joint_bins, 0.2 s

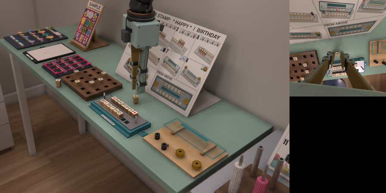R joints 13 54 84 0 42 4, 901 -204 75, -1 0 -100, -28 -96 0, 24. Torso joints 146. Camera 269 -940 615, 57 64 -52, 76 -65 4

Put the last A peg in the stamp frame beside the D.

128 129 128 128 128 128 35 128
